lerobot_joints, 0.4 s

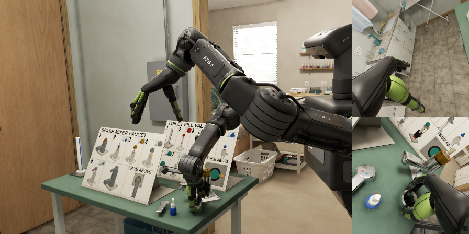R joints 90 12 -118 75 -93 99 -16, 496 -151 23, 0 0 -100, -19 -98 0, 45, tips 16 18 124, 26 77 125, 7 78 125, -10 43 56, -22 42 51. L joints 109 31 -69 79 73 -98 44, 568 163 421, 0 0 -100, -100 0 0, 96, tips 15 12 123, 21 -106 124, 4 -106 125, -13 -107 122, -28 -104 102. Torso joints 461. Base. Camera 420 1055 572, 11 -98 -16, -99 -10 -5
{"right_j1.pos": 89.8, "right_j2.pos": 11.8, "right_j3.pos": -117.6, "right_j4.pos": 74.7, "right_j5.pos": -93.3, "right_j6.pos": 98.8, "right_j7.pos": -16.0, "right_grip.pos": 46, "right_thumb_x.pos": 16.4, "right_thumb_y.pos": 18.0, "right_thumb_z.pos": 124.4, "right_index_x.pos": 26.1, "right_index_y.pos": 77.1, "right_index_z.pos": 125.4, "right_middle_x.pos": 7.2, "right_middle_y.pos": 78.0, "right_middle_z.pos": 125.3, "right_ring_x.pos": -10.1, "right_ring_y.pos": 43.0, "right_ring_z.pos": 55.7, "right_little_x.pos": -21.9, "right_little_y.pos": 42.1, "right_little_z.pos": 51.3, "left_j1.pos": 109.0, "left_j2.pos": 31.1, "left_j3.pos": -69.2, "left_j4.pos": 79.5, "left_j5.pos": 72.7, "left_j6.pos": -97.9, "left_j7.pos": 44.4, "left_grip.pos": 100, "left_thumb_x.pos": 15.1, "left_thumb_y.pos": 12.0, "left_thumb_z.pos": 123.1, "left_index_x.pos": 21.1, "left_index_y.pos": -105.6, "left_index_z.pos": 124.2, "left_middle_x.pos": 4.0, "left_middle_y.pos": -106.2, "left_middle_z.pos": 125.3, "left_ring_x.pos": -12.5, "left_ring_y.pos": -106.9, "left_ring_z.pos": 121.5, "left_little_x.pos": -28.1, "left_little_y.pos": -104.4, "left_little_z.pos": 102.2, "t1.pos": 460.7, "forward.pos": 0.0, "left.pos": 0.0, "turn_left.pos": 0.0}

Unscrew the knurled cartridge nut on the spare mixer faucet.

{"right_j1.pos": 89.8, "right_j2.pos": 11.8, "right_j3.pos": -117.6, "right_j4.pos": 74.8, "right_j5.pos": -93.3, "right_j6.pos": 98.8, "right_j7.pos": -16.0, "right_grip.pos": 62, "right_thumb_x.pos": 15.2, "right_thumb_y.pos": 10.3, "right_thumb_z.pos": 124.5, "right_index_x.pos": 24.1, "right_index_y.pos": 82.2, "right_index_z.pos": 125.5, "right_middle_x.pos": 6.4, "right_middle_y.pos": 83.4, "right_middle_z.pos": 125.4, "right_ring_x.pos": -10.0, "right_ring_y.pos": 41.7, "right_ring_z.pos": 60.2, "right_little_x.pos": -21.0, "right_little_y.pos": 38.8, "right_little_z.pos": 55.5, "left_j1.pos": 109.1, "left_j2.pos": 31.1, "left_j3.pos": -69.2, "left_j4.pos": 79.6, "left_j5.pos": 72.7, "left_j6.pos": -98.0, "left_j7.pos": 44.5, "left_grip.pos": 100, "left_thumb_x.pos": 15.1, "left_thumb_y.pos": 12.0, "left_thumb_z.pos": 123.1, "left_index_x.pos": 21.1, "left_index_y.pos": -105.6, "left_index_z.pos": 124.2, "left_middle_x.pos": 4.0, "left_middle_y.pos": -106.2, "left_middle_z.pos": 125.3, "left_ring_x.pos": -12.5, "left_ring_y.pos": -106.9, "left_ring_z.pos": 121.5, "left_little_x.pos": -28.1, "left_little_y.pos": -104.4, "left_little_z.pos": 102.2, "t1.pos": 460.7, "forward.pos": 0.0, "left.pos": -0.1, "turn_left.pos": 0.0}
